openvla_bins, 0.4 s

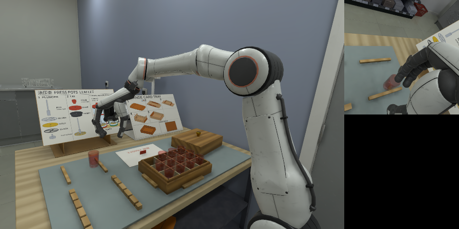R -249 75 724, -5 98 21, -100 -6 6, 50, tips 22 31 177, 34 101 179, 9 102 178, -14 57 94, -30 55 84. Base. Camera 1278, 6 -97 -23

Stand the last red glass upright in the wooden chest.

72 151 145 130 128 127 93 128 128 128 128 128 128 128 128 128 128 128 128 128 128 128 128 128 128
